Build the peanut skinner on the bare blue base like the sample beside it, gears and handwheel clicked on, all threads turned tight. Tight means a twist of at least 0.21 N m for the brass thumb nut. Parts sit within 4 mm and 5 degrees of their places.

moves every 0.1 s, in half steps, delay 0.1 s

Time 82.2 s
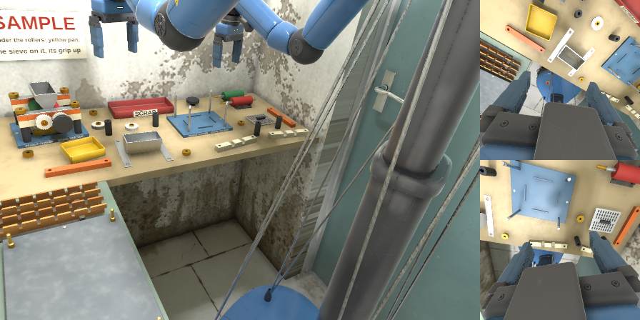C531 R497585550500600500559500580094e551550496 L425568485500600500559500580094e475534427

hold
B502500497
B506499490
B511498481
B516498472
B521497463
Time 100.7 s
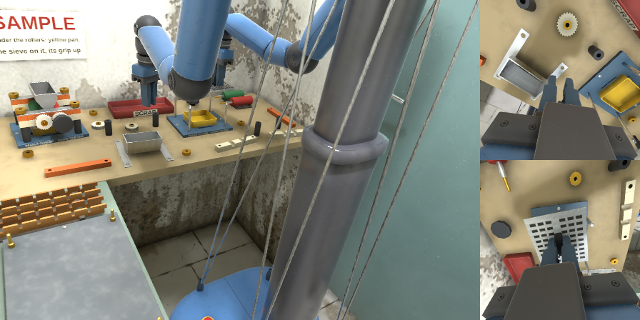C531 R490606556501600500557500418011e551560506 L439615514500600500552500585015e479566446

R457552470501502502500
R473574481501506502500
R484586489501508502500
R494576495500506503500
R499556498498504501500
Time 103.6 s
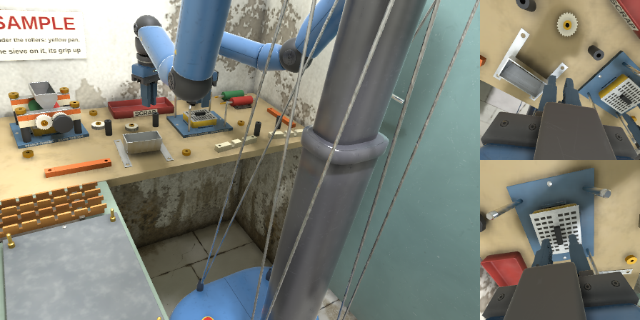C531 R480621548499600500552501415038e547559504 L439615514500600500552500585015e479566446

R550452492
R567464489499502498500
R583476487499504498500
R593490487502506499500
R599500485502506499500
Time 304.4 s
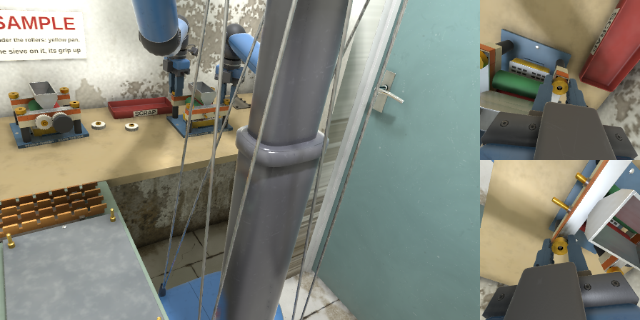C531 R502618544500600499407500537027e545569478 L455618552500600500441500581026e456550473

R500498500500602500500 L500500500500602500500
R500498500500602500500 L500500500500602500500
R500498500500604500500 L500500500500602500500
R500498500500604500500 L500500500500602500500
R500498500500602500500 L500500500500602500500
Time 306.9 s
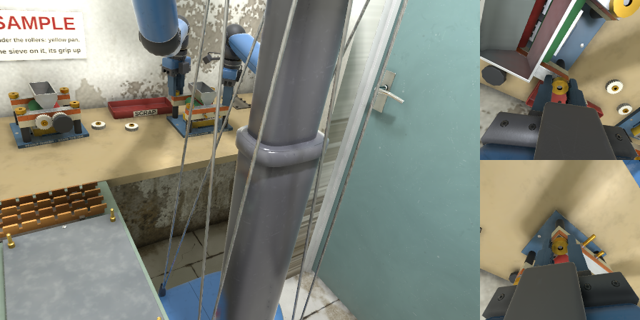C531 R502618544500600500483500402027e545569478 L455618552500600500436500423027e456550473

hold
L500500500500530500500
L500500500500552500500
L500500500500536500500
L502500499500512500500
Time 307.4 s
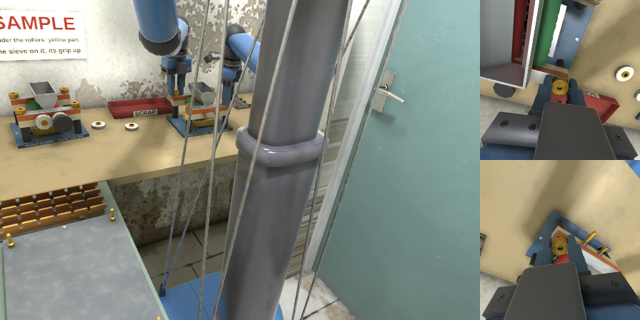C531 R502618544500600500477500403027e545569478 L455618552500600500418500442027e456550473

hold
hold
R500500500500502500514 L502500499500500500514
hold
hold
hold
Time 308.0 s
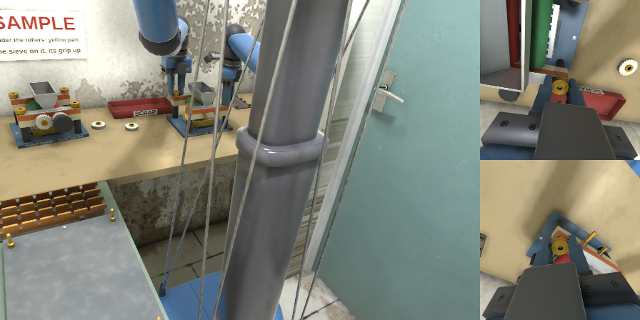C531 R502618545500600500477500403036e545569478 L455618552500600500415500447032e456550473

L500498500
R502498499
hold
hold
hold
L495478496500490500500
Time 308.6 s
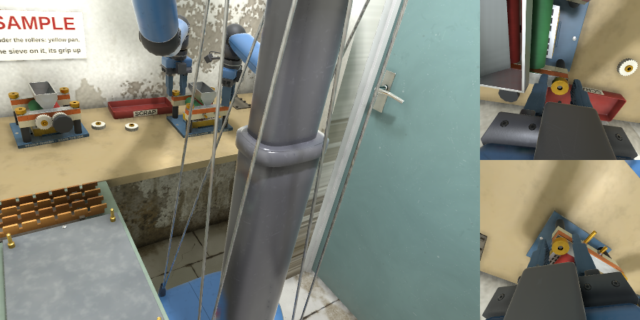C531 R502618544500600500476500403041e545569478 L455618552500600500416500447040e456550473

L487458493503476500500
L471460485506456501500
R499494498500498500500 L456470476507438500500
R497470500501492502500 L448482472509428498500
R491444502503482500522 L448490472509422498500
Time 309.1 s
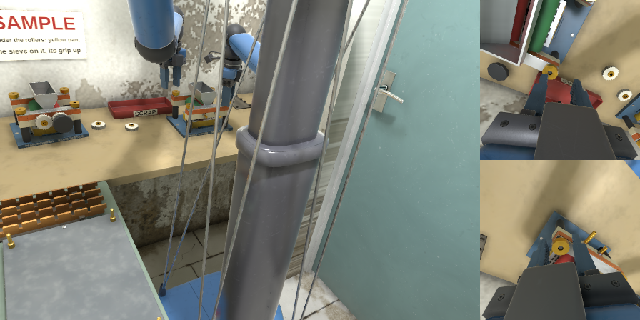C531 R502617544500600500477500403041e545569478 L449610549499600504437503422040e454554467

R475430504504464502500 L451496472509422498500
R456428506505446504500 L453498475509422498500
R436444506508434504500 L455500477510422497500
R421464505510426503500 L455500477512422496500
R416482502510424503500 L456500476512422493500
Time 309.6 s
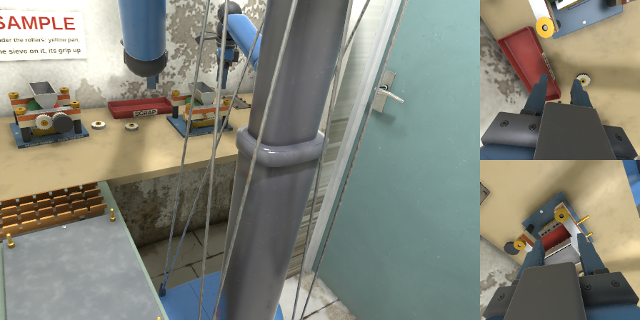C531 R490600546496600505524506403063e539568485 L434608541495599513515513402040e450561454

R416492496510424503500 L457500477512422493500
R420500491511422501500 L457500477512424493500
R423506488512422503500 L457500477514424492500
R425510487512424503500 L457500477516422491500
R427514483514424502500 L457498477516424491500
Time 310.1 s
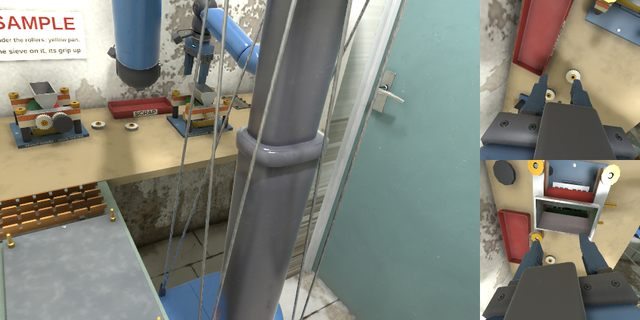C531 R469599544489599510579514440063e532566488 L423608535491598519573520435040e449564447

R429518479516424501500 L456498476514424489500
R429520476516424501500 L453500475517424489500
R431526472517424502500 L451500475519424488500
R434530467517424502500 L451500472519424488500
R438536462518424501500 L447498470519426488500
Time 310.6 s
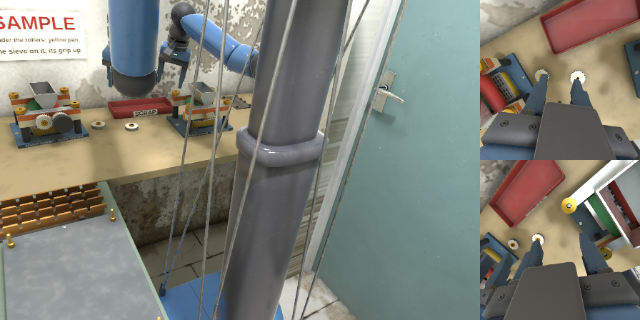C531 R449605538480597513598518512063e526565488 L410608528484595526599515505040e448566439

R442542457521424501500 L443498468519428488500
R443554455521424501500 L450498470516440491500
R446564459521426501500 L460500478512456493500
R448574469521434501500 L477500487505476496500
R453580481518446501500
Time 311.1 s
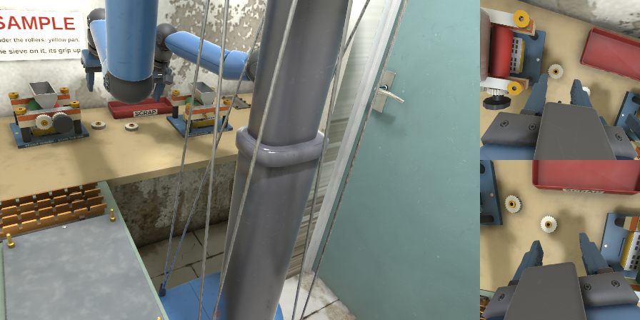C531 R432618526470594513564509577063e523565485 L396608520477593529579500562040e448567434

R465570494513464500500 L498500501500500500500
R478554501508480501500 L500500500
R490528503504492502500
R498508501
R501498502500500500500
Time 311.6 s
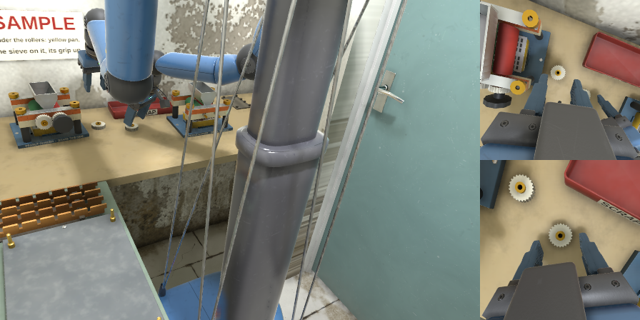C531 R424635524465593514537500593063e516562486 L395608520476593529577500564040e447567434

hold
R498502501
R494514502
R491524504
R491528504
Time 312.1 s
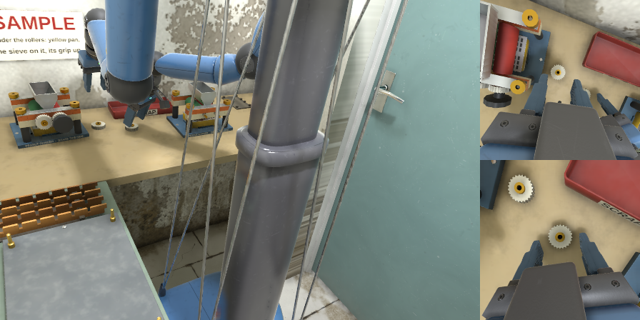C531 R423636525465593514537500593063e515562487 L395608520476593529577500564040e447567434

R491526504
R494514502
hold
hold
R502500499500500500460
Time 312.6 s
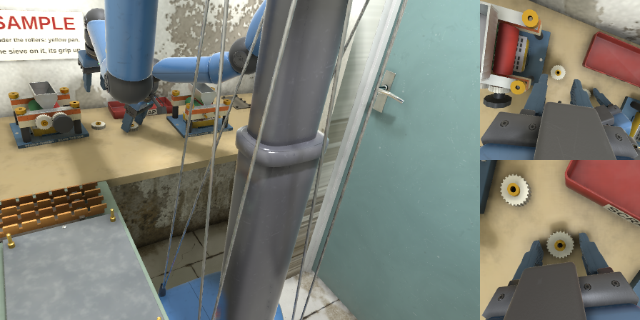C531 R421641525465593514537500593063e511559488 L395608520476593529577500564040e447567434

R500500500500500500460
R500500500500500500460
hold
R502500499500500500460
R502500499500500500490
R500500500500500500490
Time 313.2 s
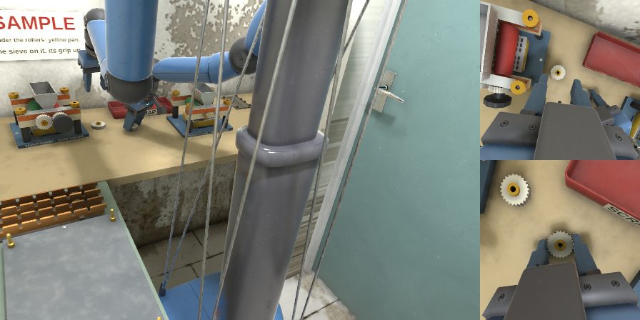C531 R421641525465593514537500593042e511560488 L395608520476593529577500564040e447567434

R500500500500500500490
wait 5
R506484495
R517468489
R542470476
R570482459
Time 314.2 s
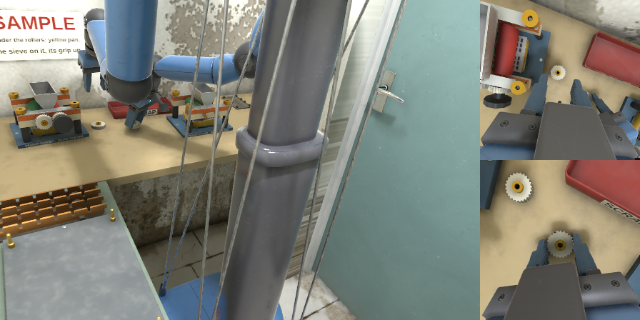C531 R424637524465593514537500593042e515561487 L395608520476593529577500564040e447567434

R587490449
R593494447
R595494453
R598494463
R597496476500500500500
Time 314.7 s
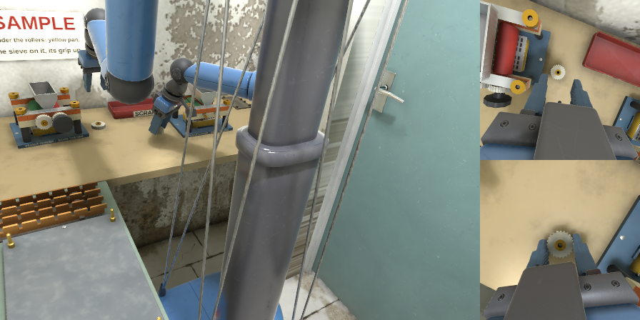C531 R449634511465593514537500593042e541569476 L395608520476593529577500564040e447567434

R590496486505496504500
R572494498520480513500
R552492508539466521500
R539492511552458525500
R535490513561456527500
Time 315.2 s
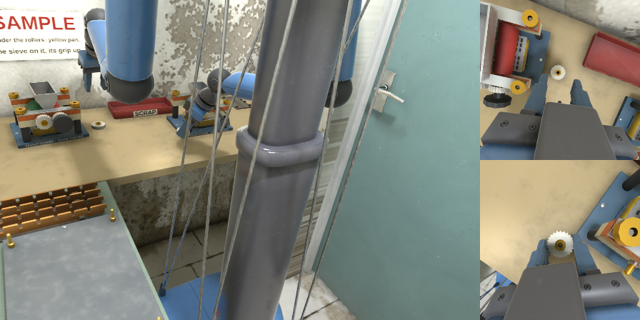C531 R469632510451584524520484597042e567567465 L395608520476593529577500564040e447567434

R532488516564458524500
R528488514563464520500
R520492510548478514500
R509494506528488507500
R505496504518494504500
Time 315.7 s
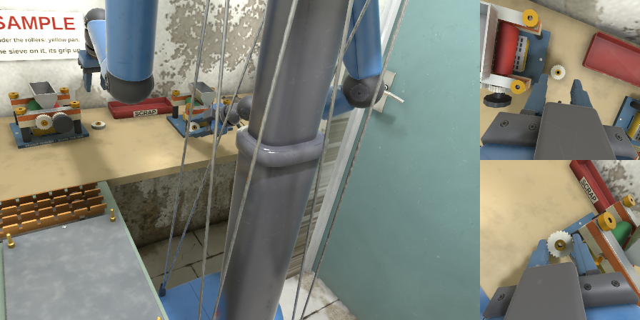C531 R476630513428555541498438579042e582562456 L396608520476593529577500564040e447567434

R506496505515496503500
R506496505515494503500
R508496504516494505500
R507496502516494505500
R507498500515494503500
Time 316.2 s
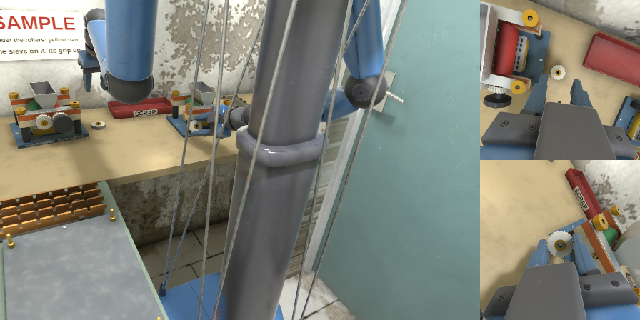C531 R478629514423546545496426568042e583561454 L395608520476593529577500564040e447567434

R507498500517494502500
R511494504526494505500
R517492509538496506500
R520492510542496506500
R524490512546498505500
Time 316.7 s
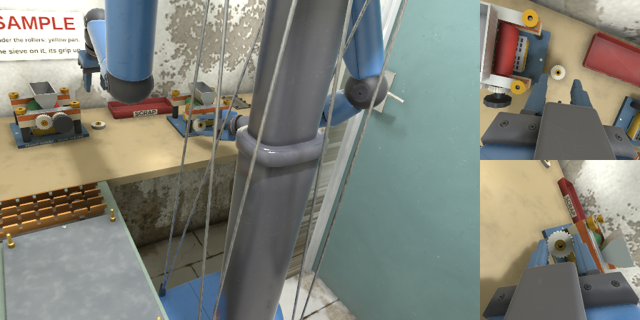C531 R481628515419530550496412546042e582561451 L395608520476593529577500564040e447567434

R532488516558500506500
R534488522559504505500
R516490528544506502500
R501492527524506502500
R497496515510502503500
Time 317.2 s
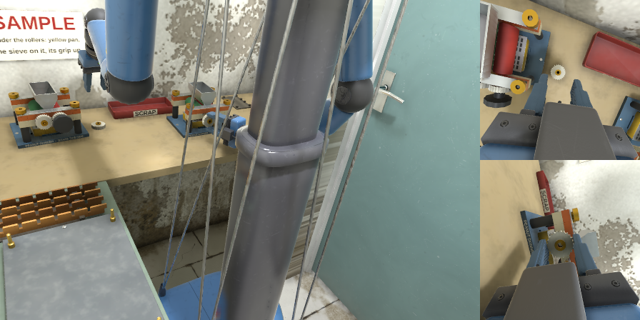C531 R488625521419501559500400502042e574563450 L395608520476593529577500564040e447567434

R499500506503500500500
R500500500
hold
hold
R498500501
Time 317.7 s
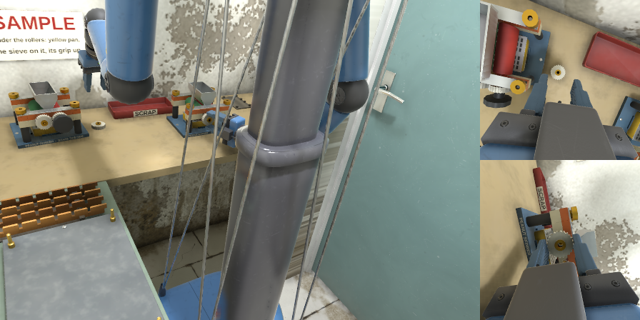C531 R487625522420500560500400500042e571564451 L395608520476593529577500564040e447567434

R496500505
R494498509
R494498509
R494500509
R494500509
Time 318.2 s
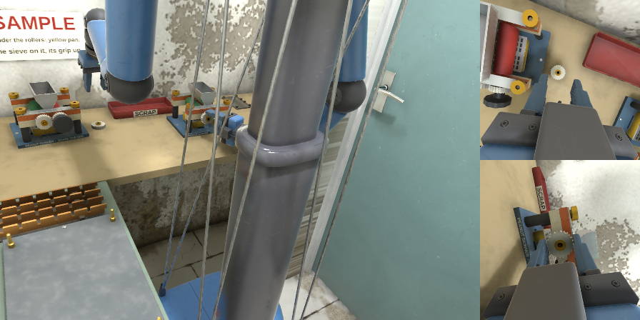C531 R486625524420500560500400500042e570564451 L395608520476593529577500564040e447567434

R494498509
R494498509
R494500509
R494500509
R496500508
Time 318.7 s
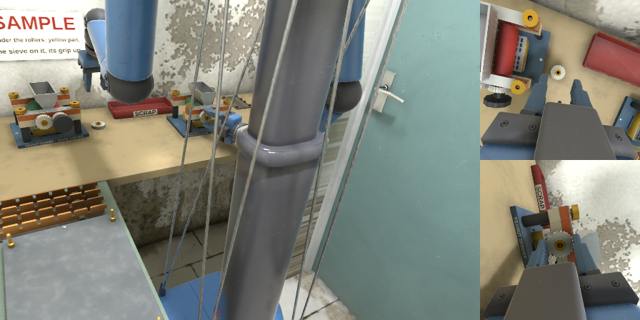C531 R485625526420500560500400500042e568565452 L395608520476593529577500564040e447567434

hold
hold
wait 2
R495498506
R493498513
R489498519
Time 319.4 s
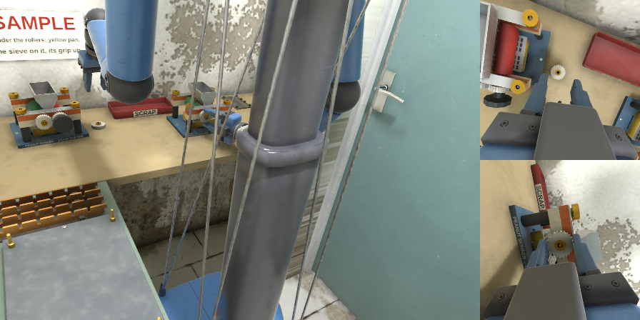C531 R484625527419500559500400500042e567565452 L396608520476593529577500564040e447567434

R485498524500502500500
hold
hold
hold
R491498514
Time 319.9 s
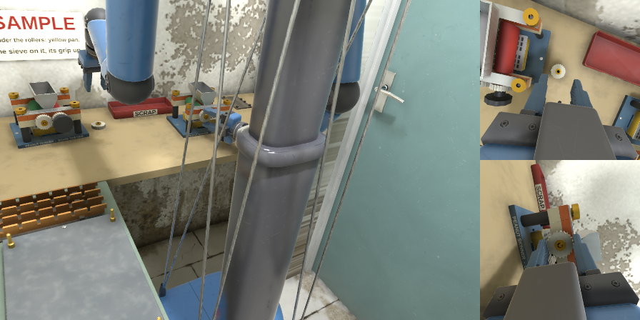C531 R484625527419500559500400500042e566566453 L396608519476593529577500564040e448567434

R495498506
R500498500
R504500495
R504500495
hold
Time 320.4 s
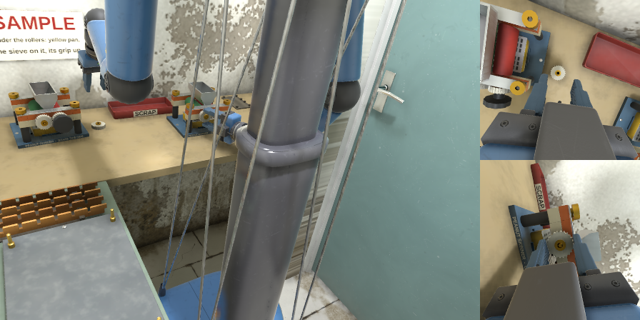C531 R484625527420500560500400500042e568565453 L395608520476593529577500564040e447567434

hold
R502500496500500500510
hold
hold
hold
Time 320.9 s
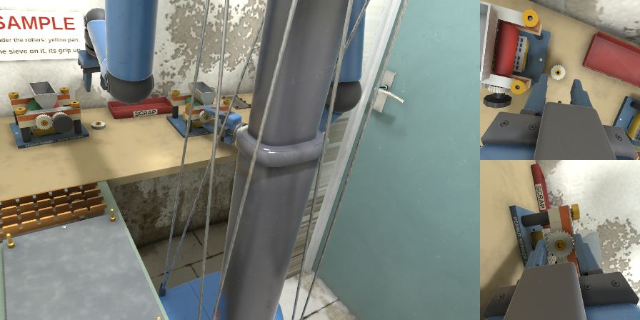C531 R485625526420500560500400500052e568565452 L395608520476593529577500564040e447567434

hold
R500498500
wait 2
R511496484492500499500 L503522498500502500514
R520490470483500498500 L505548494
R515472476468504494500 L508564491500502500500
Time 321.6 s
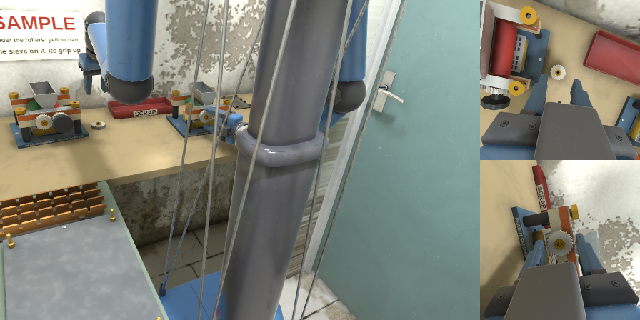C531 R486624524420503560499400505052e570564451 L396612520477593529577500564040e448567433

R507456492456510491500 L508568491501502502500
R501460502457512493500 L505556496501502502500
R499472506465510497500 L500538500500502500500
R496480508469508496500 L498528504
R496480508469510496500 L500526503
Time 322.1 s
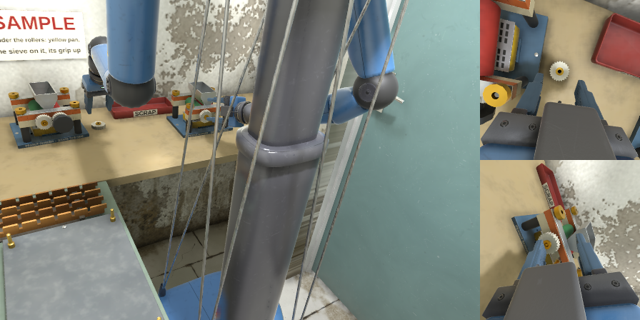C531 R487615523426530560496408540052e584558444 L397626518477593529578500562054e449568431

R496476508465514497500 L498526501
R497470512451520495500 L495530504
R497464515438528495500 L495530506
R495462516431532495500 L496518505
R493460520430532493500 L497506502
